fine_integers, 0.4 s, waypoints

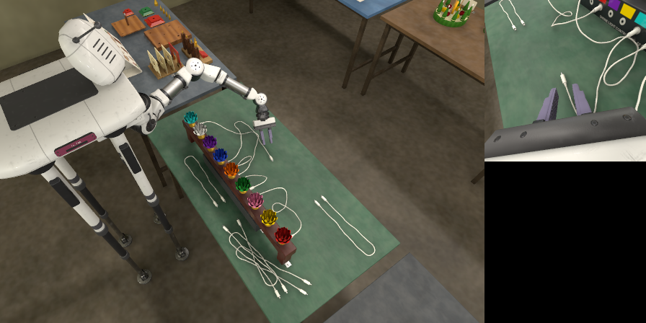R 759 -255 878, -25 -65 -71, -93 36 0, 28. Base. Camera 53 -1069 2248, 32 47 -82, 81 -58 -2
75948,-25457,87780,13745,-20163,5658,2848,0,0,0

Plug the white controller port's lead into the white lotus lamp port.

76179,-26166,85621,14133,-19908,5783,2848,4,1,1
